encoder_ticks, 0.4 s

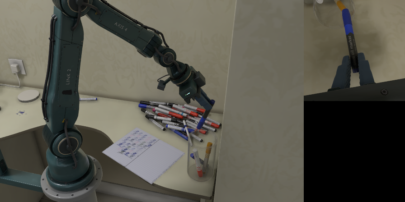R joints 41 10 127 17 9 -148, 281 -351 297, 21 -57 -79, 97 20 12, 15. Camera -571 -440 880, 79 25 -56, 28 -96 -3
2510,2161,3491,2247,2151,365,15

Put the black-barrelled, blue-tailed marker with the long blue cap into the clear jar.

2510,2232,3531,2244,2046,399,9
